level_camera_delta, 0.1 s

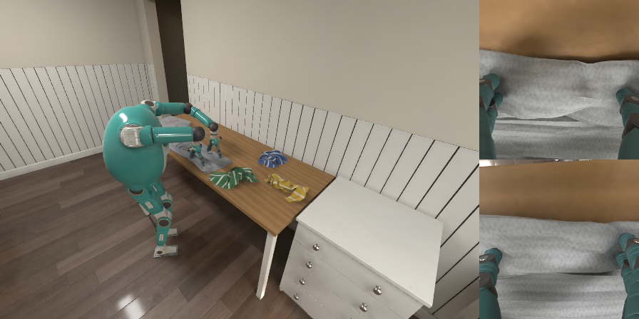R -291 844 1335, 0 100 0, -71 0 71, 126, tips 0 -75 146, 12 74 147, -12 74 146. L -171 843 1460, 1 100 0, 71 -1 -70, 126, tips 0 75 145, 12 -74 147, -12 -74 147. Base. Camera 1666, 2 52 85, 100 -5 0

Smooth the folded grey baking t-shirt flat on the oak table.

R498501497500500500500t500500500i500499500m500500500 L503501503500500500499t500500500i500500500m500500500 B500500500
